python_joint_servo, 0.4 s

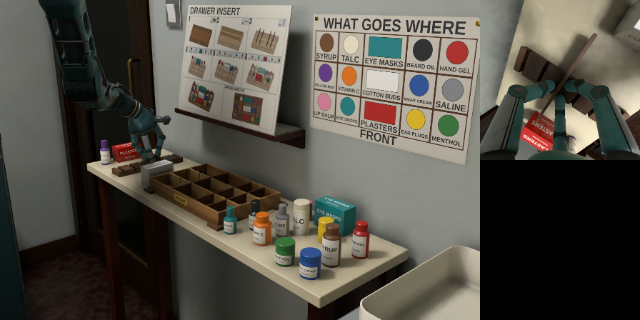R joints -66 17 63 -52 -54 -106, 360 381 859, 23 5 -97, -94 -23 -24, 20, tips 0 -19 152, 15 9 152, -16 9 152. Torso joints 826. Base. Camera -54 -1131 1335, 41 86 -31, 90 -44 -1
arm.servo_j([-1.145, 0.300, 1.102, -0.908, -0.944, -1.850])
arm.gripper.move(0.020)
arm.move_thumb(0.000, -0.019, 0.152)
arm.move_index(0.015, 0.009, 0.152)
arm.move_middle(-0.016, 0.009, 0.152)
torso.move(0.826)
base.move(0.000, 0.000, 0.000)

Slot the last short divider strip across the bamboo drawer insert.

arm.servo_j([-1.145, 0.299, 1.105, -0.907, -0.944, -1.850])
arm.gripper.move(0.011)
arm.move_thumb(0.000, -0.013, 0.152)
arm.move_index(0.012, 0.007, 0.152)
arm.move_middle(-0.012, 0.007, 0.152)
